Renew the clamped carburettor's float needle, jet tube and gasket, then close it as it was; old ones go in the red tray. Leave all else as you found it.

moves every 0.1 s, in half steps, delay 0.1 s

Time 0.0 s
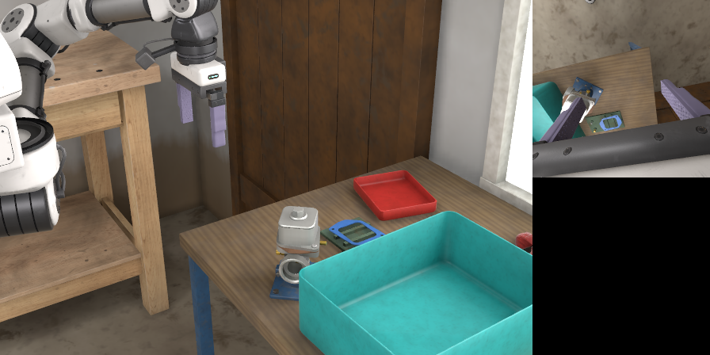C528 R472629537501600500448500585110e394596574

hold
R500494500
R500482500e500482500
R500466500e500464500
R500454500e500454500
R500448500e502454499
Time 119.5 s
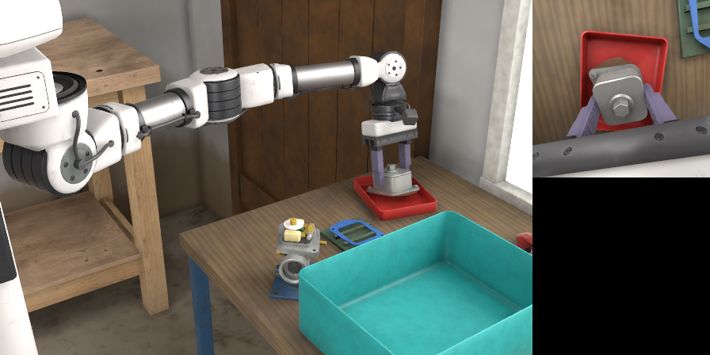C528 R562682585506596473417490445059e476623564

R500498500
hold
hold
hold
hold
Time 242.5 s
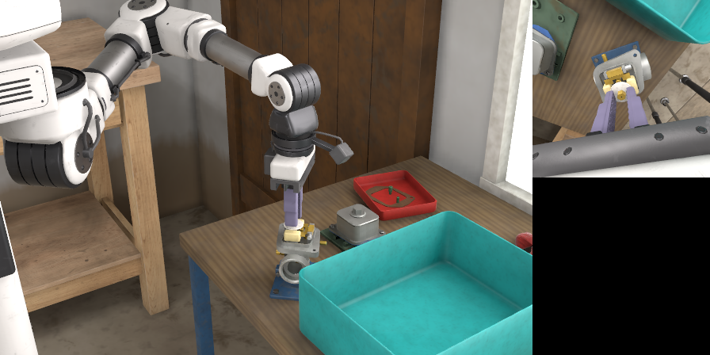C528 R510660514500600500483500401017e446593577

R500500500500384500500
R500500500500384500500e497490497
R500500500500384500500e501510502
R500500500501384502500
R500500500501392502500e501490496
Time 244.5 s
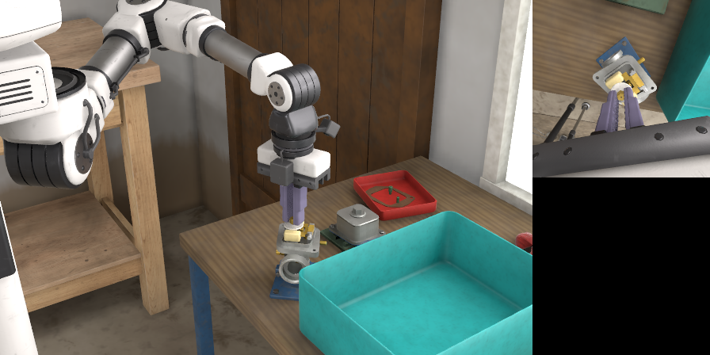C528 R510660514500600499577500436010e446592577

R500500500499616498500
R500500500498616501500e504536507
R500500500498616501500
R500500500498616501500
R500500500498616501500
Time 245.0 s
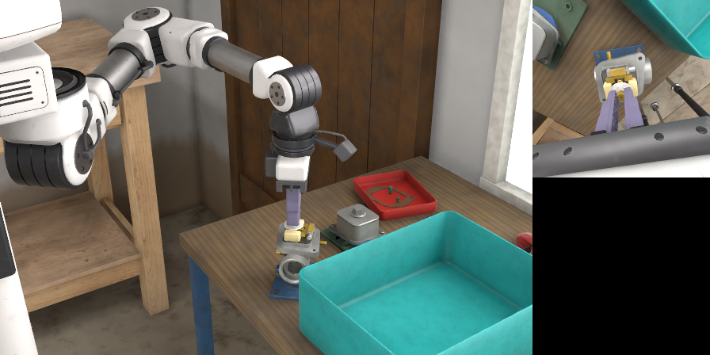C528 R510660514499600500478500402010e447600578

R500500500498616501500
R500500500498616499500
R500500500498616499500
R500500500498616501500
R500500500500616500500
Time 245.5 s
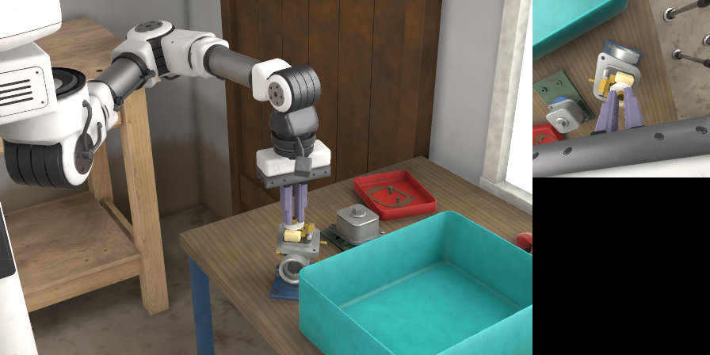C528 R510660514500600500403500474010e448606579

R500500500500616500500
R500500500500616500500
R502500499498616501500
R502500499498616501500
R502500499498616501500
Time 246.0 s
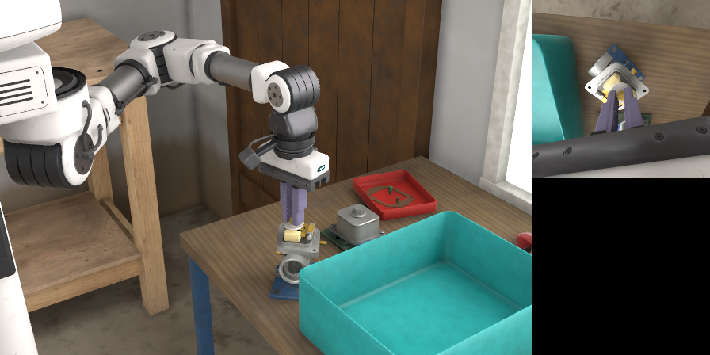C528 R510660514500600501432500574010e449611579

R502500499500616500500
R502500499499616498500e504524499
R501500498498616499500
R501500498498608501500
R501500498500568500500
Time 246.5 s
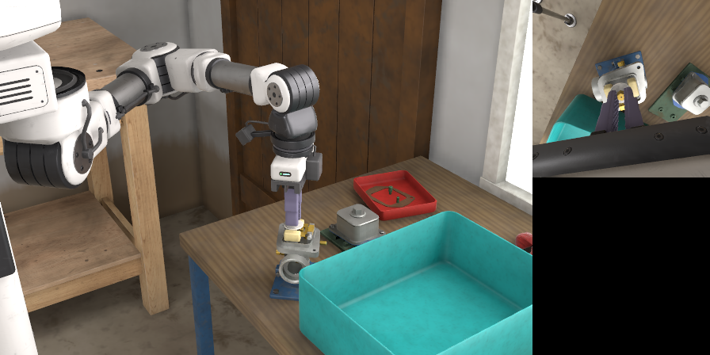C528 R510660514500600500534500594010e449616579

R501500498499524498500
hold
hold
R501500498500500500507
hold
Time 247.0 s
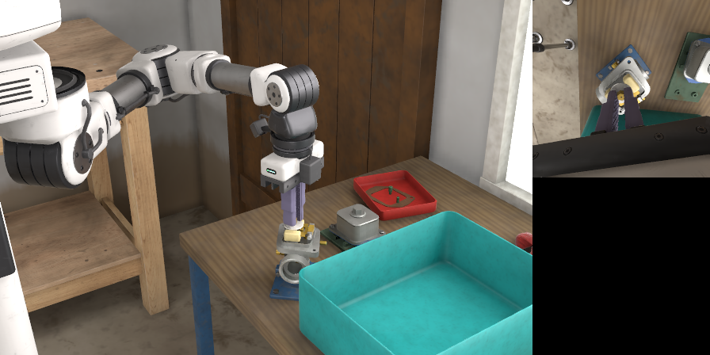C528 R510660514501600500561499580010e450617579

hold
hold
hold
R500500500
R500500500500474500500
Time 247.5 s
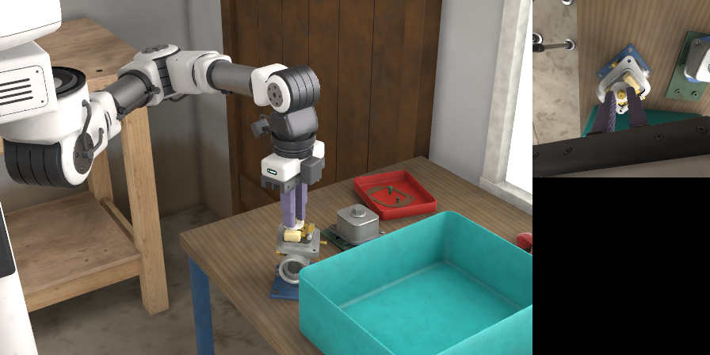C528 R510660514501600500561499579017e450617579

R500500500500428500500
R500500500500394500500
R499500502500384500500
R500500500500384500500
R500500500500384500500e498490501
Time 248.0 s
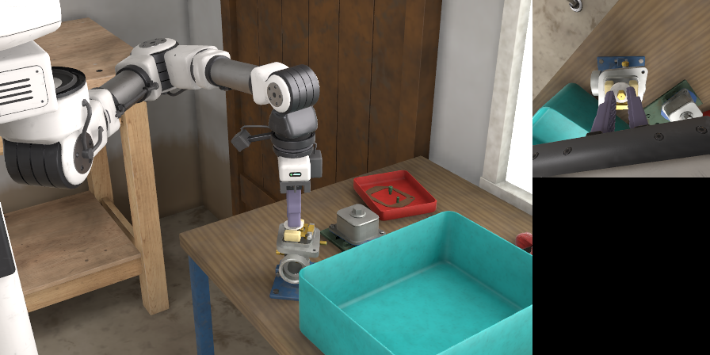C528 R510660514501600500486500599017e449614579

R500500500502384501500
R500500500502384501500
R500500500500384500500
R498500501500384500500e494488502
R498500501500384500500
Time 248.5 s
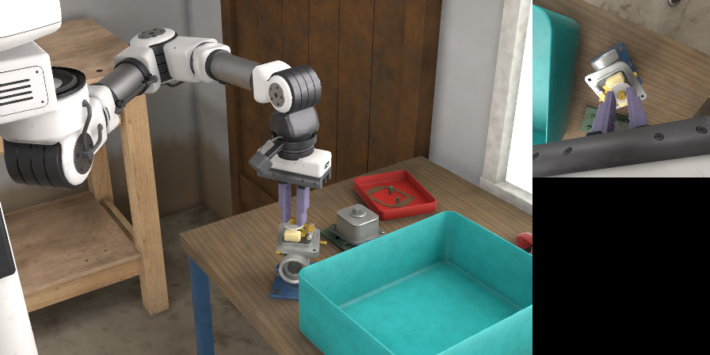C528 R510660514500600501406499533017e449609579

R500500500502384499500
R500500500502384499500
R500500500502384499500
R500500500500384500500e496484499
R500498500500384500500
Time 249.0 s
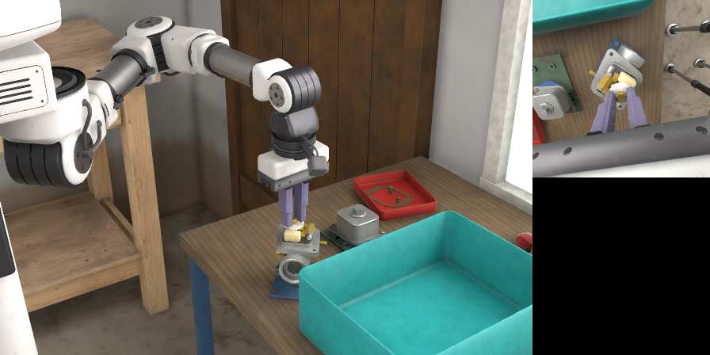C528 R510660514499600501427500432017e448604578

R500500500500384500500
R501500502502384499500
R500500500502384499500
R500500500500384500500e497478495
R500500500500384500500
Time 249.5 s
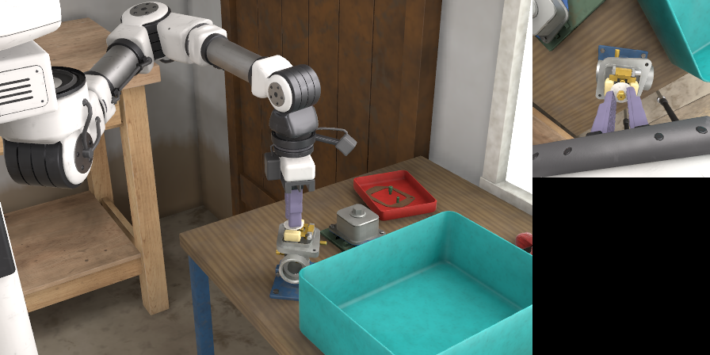C528 R510660514500600500527500404017e447597578

R500500500500384500500
R500500500502384501500
R500500500502384501500e498474494
R500498500500410500500
R500500500500456500500
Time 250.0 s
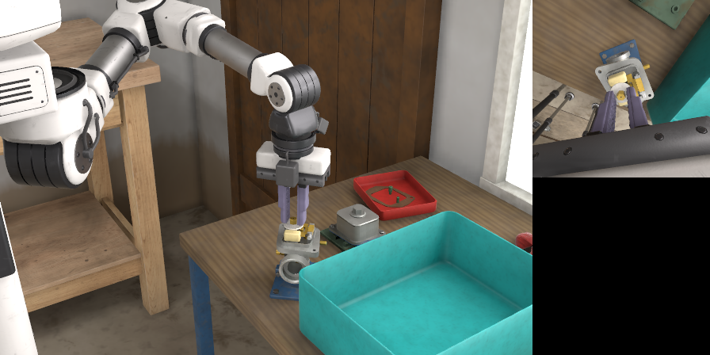C528 R510660514500600500597500477017e446590576

hold
hold
hold
R500500500500500500491
hold
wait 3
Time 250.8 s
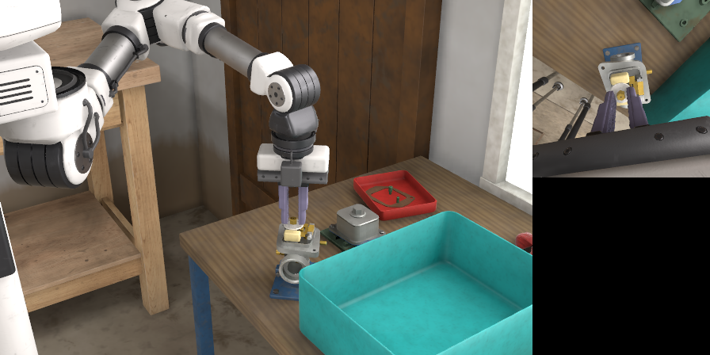C528 R510660514500600500599500488016e446589576

hold
R500500500500526500500
R500500500499574498497
R500500500498606499500
R500500500498614501500
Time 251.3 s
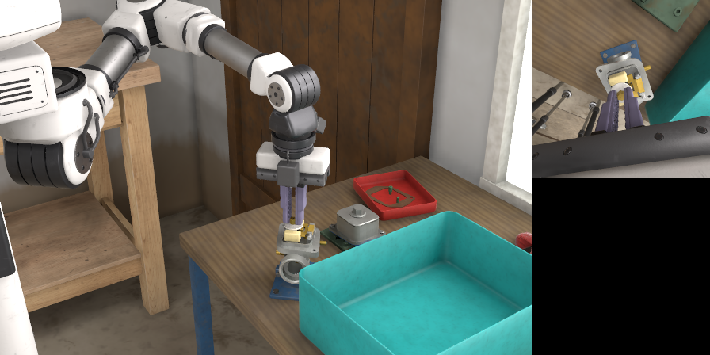C528 R510660514500600500593500463010e446590576

R500500500500616500500
R500500500500616500500
R500500500498616501500
R500500500498616501500
R500500500498616501500
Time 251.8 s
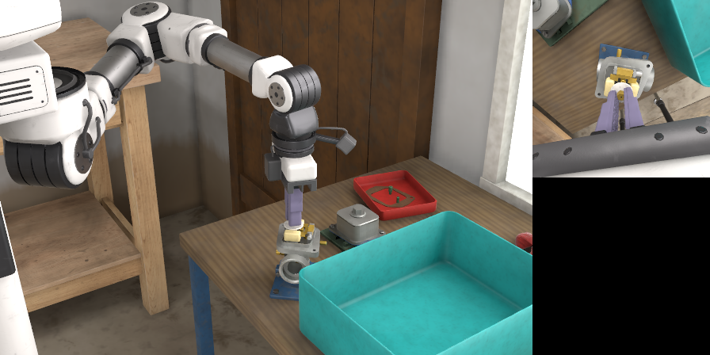C528 R510660514499600500511500401010e447598578

R500500500498616501500e503532505
R500500500498616499500
R500500500498616499500
R500500500498616501500
R500500500500616500500
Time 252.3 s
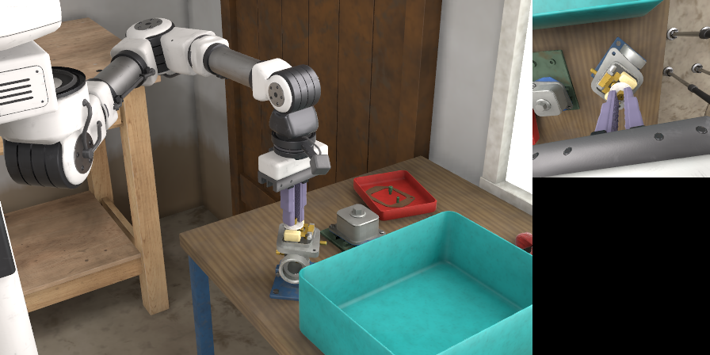C528 R510660514500600500417500444010e448605579

R500500500498616501500
R500500500498618501500
R500500500498618501500
R502500499500616500500
R502500499500616500500
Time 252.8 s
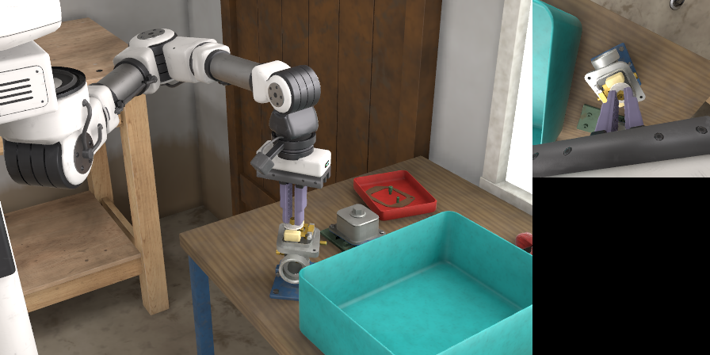C528 R510660514500600500413500549010e449610579

R502500499498616501500e504520499
R502500499498616501500
R501500498498616499500
R501500498499616498500
R501500498498616499500
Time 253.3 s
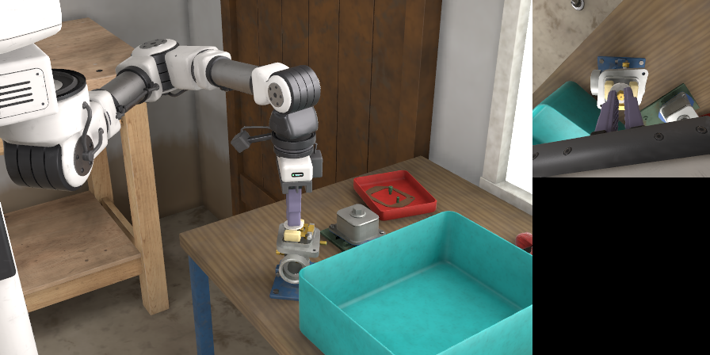C528 R510660514500600500503500600010e449615579

R501500498498590501500
R501500498500544500500
hold
hold
R500500500500500500500
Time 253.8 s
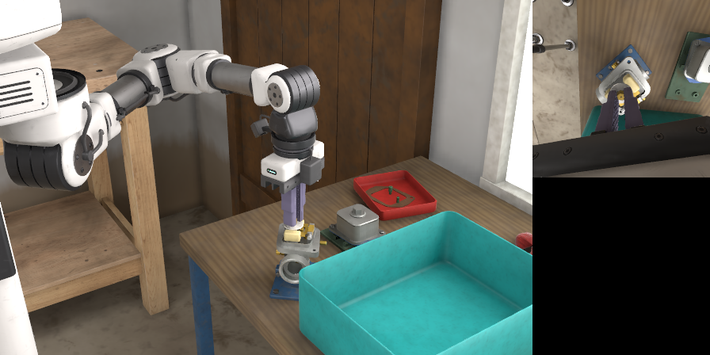C528 R510660514500600500561499579010e450617579

hold
hold
hold
R500500500500500500507
hold
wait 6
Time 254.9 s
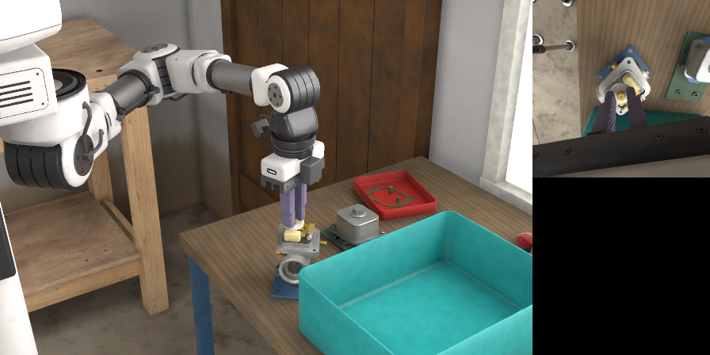C528 R510660514500600501561499579017e450617579

R500500500500496500500
R501500498499460498500
R501500498499414498500
R500500500500390500500
R500500500500384500500
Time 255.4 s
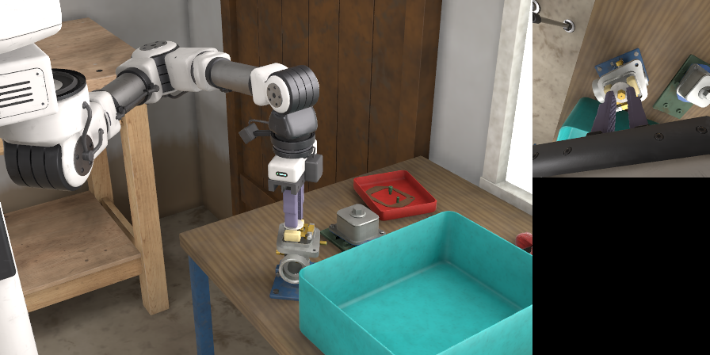C528 R510660514501600500523499597017e449615579

R500500500500384500500e498488501
R500500500500384500500
R500500500501384502500
R501500502501384502500
R500500500502384499500
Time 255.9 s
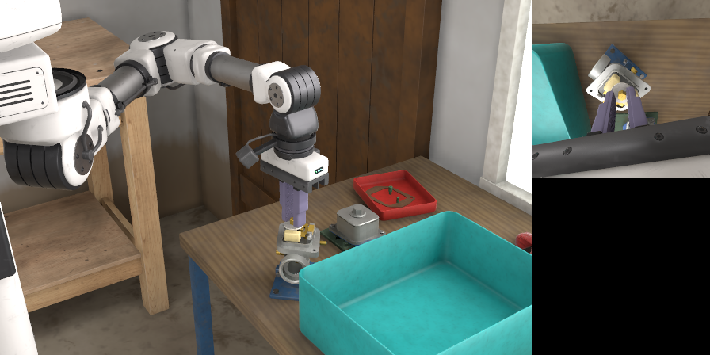C528 R510660514500600500425500566017e449611579

R498500501502384499500e498484499
R498498501500384500500
R500500500500384500500
R500500500502384499500
R500500500502384499500
